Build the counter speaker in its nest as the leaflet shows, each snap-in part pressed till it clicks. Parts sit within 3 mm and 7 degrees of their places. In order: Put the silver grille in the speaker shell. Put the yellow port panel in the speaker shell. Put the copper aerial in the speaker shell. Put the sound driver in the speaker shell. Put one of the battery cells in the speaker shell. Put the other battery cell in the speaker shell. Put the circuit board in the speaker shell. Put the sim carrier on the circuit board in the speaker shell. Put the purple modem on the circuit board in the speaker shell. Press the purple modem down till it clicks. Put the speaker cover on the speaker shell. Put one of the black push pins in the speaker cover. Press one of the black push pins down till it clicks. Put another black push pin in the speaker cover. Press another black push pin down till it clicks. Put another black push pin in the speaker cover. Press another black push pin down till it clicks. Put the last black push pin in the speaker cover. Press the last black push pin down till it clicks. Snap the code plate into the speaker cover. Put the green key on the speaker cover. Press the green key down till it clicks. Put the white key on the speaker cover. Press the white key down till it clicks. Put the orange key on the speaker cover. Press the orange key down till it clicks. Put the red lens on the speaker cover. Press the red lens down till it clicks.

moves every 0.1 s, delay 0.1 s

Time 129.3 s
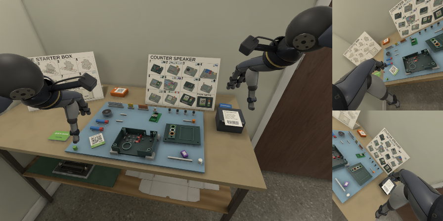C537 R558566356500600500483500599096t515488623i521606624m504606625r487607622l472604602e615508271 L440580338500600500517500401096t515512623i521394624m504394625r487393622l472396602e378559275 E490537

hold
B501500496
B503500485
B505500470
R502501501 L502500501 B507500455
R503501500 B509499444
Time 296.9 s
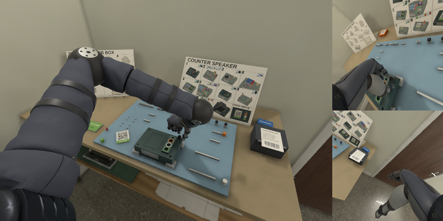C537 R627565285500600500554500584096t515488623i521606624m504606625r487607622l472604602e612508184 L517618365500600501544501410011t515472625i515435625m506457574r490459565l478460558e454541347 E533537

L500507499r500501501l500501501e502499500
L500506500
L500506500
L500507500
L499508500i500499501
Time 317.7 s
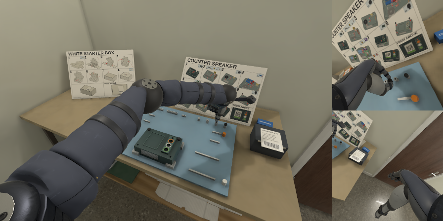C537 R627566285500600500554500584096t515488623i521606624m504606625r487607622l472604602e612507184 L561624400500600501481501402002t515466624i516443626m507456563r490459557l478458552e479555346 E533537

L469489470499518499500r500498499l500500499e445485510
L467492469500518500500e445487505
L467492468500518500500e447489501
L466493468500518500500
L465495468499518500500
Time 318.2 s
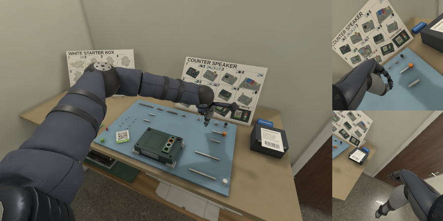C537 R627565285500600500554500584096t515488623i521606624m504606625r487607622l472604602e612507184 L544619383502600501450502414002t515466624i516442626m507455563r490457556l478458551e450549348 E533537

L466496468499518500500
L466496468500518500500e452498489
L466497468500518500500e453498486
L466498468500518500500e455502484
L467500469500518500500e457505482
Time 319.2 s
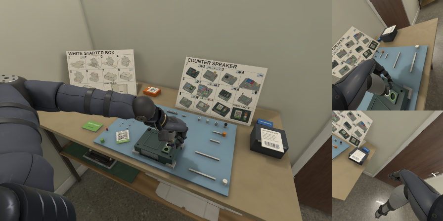C537 R627566285500600500554500584096t515488623i521606624m504606625r487607622l472604602e612508184 L509618350504600502407504462002t515466624i516442626m507455563r490457556l478458551e406554331 E533537

L491507491500507500500
L496508496500504500500
L498507499499503500500
L499504500
hold
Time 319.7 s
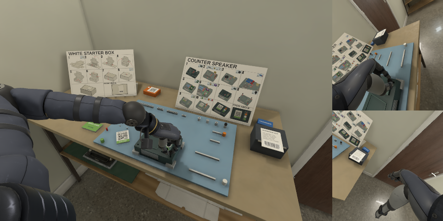C537 R627566285500600500554500584096t515488623i521606624m504606625r487607622l472604602e612508184 L505621346504600501404505473002t515466624i516442626m507455563r490457556l478458551e403556329 E533537

hold
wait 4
L500501500500499501500
L501503500
L501504500
L500504500t503491497
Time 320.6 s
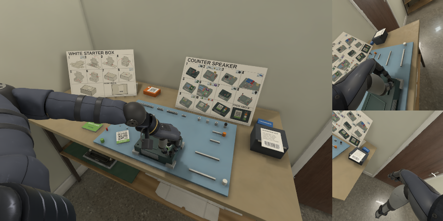C537 R627566285500600500554500584096t515488623i521606624m504606625r487607622l472604602e612507184 L506622346504600501404504472002t515466624i516442626m507455563r490457556l478458551e404556329 E533537

L500504499
L500503499
hold
hold
hold
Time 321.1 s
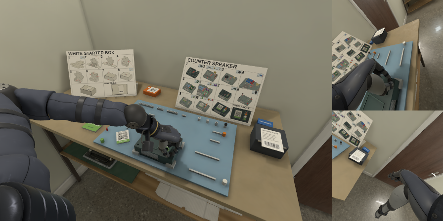C537 R627566285500600500554500584096t515488623i521606624m504606625r487607622l472604602e612508184 L506623346504600501404504472002t516466624i516443626m507455563r490457556l478458551e404556329 E533537

hold
hold
Lt500495499i500506498
Lt499500500i500501500
Lt500501500i500498500
Lt501502500i500497500
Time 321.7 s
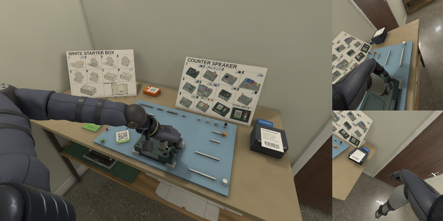C537 R627566285500600500554500584096t515488623i521606624m504606625r487607622l472604602e612507184 L506623346504600501404504472004t516467624i516442626m507455563r490457556l478458551e404556329 E533537

Lt501504500i500496500
Lt500505500i499494500m500500502r500501502l500501501
Lt499503500m500503504r500504504l501503503
L500500500t499500500m500501507r500501505l501502505
Lm500500504r500501503
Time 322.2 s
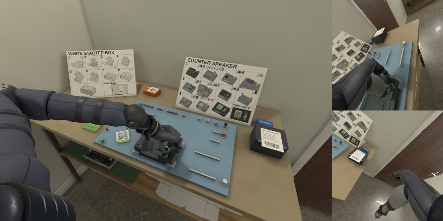C537 R627566285500600500554500584096t515488623i521606624m504606625r487607622l472604602e612507184 L506623346504600501404504472011t516472624i515435626m507457566r490460559l478461553e404556329 E533537

Lm500500502r500499504
L500497500t499500500m500500502l500499503
L500491500r500499503
L498488500m500500502r500500502l500500502
L494488498500500502500m499500502
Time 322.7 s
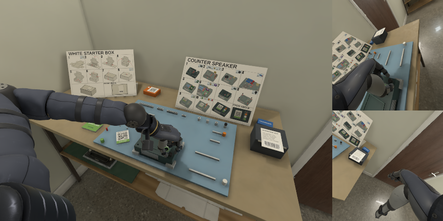C537 R627566285500600500554500584096t515488623i521606624m504606625r487607622l472604602e612507184 L506621346504600501404504472011t515471624i515434626m507457571r490458564l478460558e403556329 E533537

L491491497500500503500m499500502r500501501
L489496497m500500502r500501501l501500501
L491502498499500502500m500499502
L496505499
L500507500
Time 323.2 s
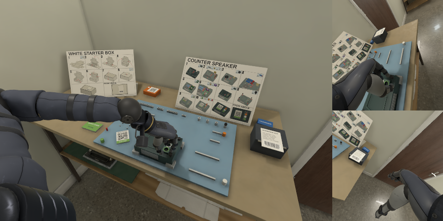C537 R627566285500600500554500584096t515488623i521606624m504606625r487607622l472604602e612508184 L501619345500600500404500472011t515471624i515434626m506457573r490460566l479460559e400556326 E533537

L500507500
L500506500
L499507500
L499509500i500500499
L499508501
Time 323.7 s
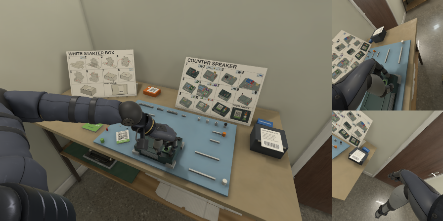C537 R627566285500600500554500584096t515488623i521606624m504606625r487607622l472604602e612508185 L501622345500600500404500472011t515471624i515435626m506456574r490460566l479460559e401557327 E533537

L498510501
L497511501
L497513501
L497514501i499498502
L497513500
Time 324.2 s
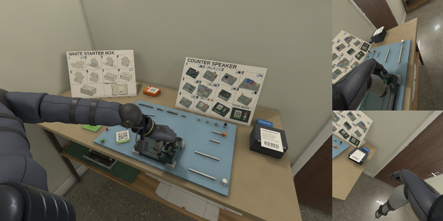C537 R627566285500600500554500584096t515488623i521606624m504606625r487607622l472604602e612508185 L502624346501600501404502472010t515471624i515436624m506456574r490460566l479460559e401557327 E533537

L496512499499500502500i499497502
L496512499i499496502
Li499496502
Li499495501
L497510499t500501500i499493501
L497506499
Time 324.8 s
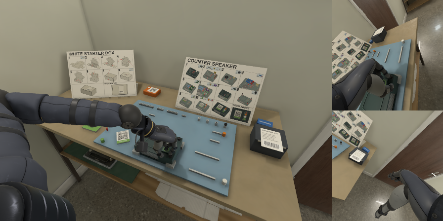C537 R627566285500600500554500584096t515488623i521606624m504606625r487607622l472604602e612508185 L502623346502600501404503472010t515472624i515437625m506456574r490460566l479460559e400557327 E533537

L498500499i499493501
L500493499i499494501e502494501
L502486500i500495501
L504482502i500502500
L512484508500499500500i500504499
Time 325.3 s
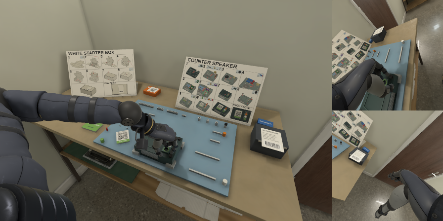C537 R627565285500600500554500584096t515488623i521606624m504606625r487607622l472604602e612507184 L501619345500600500404500472015t515472624i515429626m506456574r490460566l479460559e401555326 E533537

L523489517500498500500i500504499
L533493525500498500500
L539496529500497500500e542483526
L541498530500497500500
L541499531501497500500
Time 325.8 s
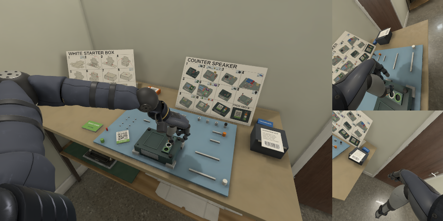C537 R627566285500600500554500584096t515488623i521606624m504606625r487607622l472604602e612507184 L517614357500600500405500468013t515472624i515433625m506456574r490460566l479460559e419548339 E533537

L541500530501497500500
L541500531
L540502531500498499500e544499512
L540503531500497499500
L540503531501497500500
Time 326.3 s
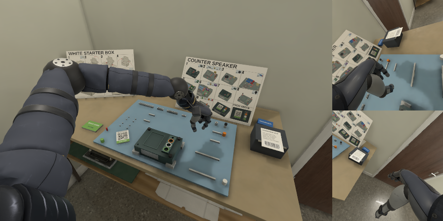C537 R627565285500600500554500584096t515488623i521606624m504606625r487607622l472604602e612507184 L540615374500600499407499464013t515472624i515433625m506456574r490460566l479460559e445547347 E533537

L540504531501497500500
L540505531501497499500
L540506530501497499500e551514499
L537506529501497500500e552515495
L534507527e550517490
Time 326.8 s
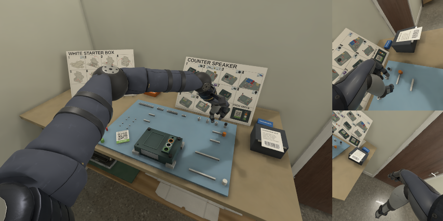C537 R627565285500600500554500584096t515488623i521606624m504606625r487607622l472604602e612507184 L562617391500600499409499459013t515472624i515433625m506456574r490460566l479460559e473555347 E533537

L528509522501498500500e545519488
L523509518
L514511513501498500500
L507512507
L502509504
